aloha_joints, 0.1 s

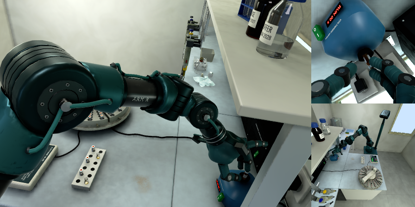R joints 43 34 86 30 26 -27, 444 -601 1017, 3 -64 -76, 79 -46 42, 18, tips 0 -19 144, 35 102 129, 12 17 146, -12 17 146, -35 102 129. Camera -47 -367 1525, 83 5 -55, 14 -99 11
[0.745, 0.586, 1.503, 0.528, 0.451, -0.474, 0.14, 0.000, -0.019, 0.144, 0.035, 0.102, 0.129, 0.012, 0.017, 0.146, -0.012, 0.017, 0.146, -0.035, 0.102, 0.129]

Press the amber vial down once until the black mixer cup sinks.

[0.745, 0.590, 1.507, 0.525, 0.445, -0.469, 0.15, 0.000, -0.019, 0.144, 0.035, 0.102, 0.129, 0.012, 0.018, 0.146, -0.012, 0.016, 0.146, -0.035, 0.102, 0.129]
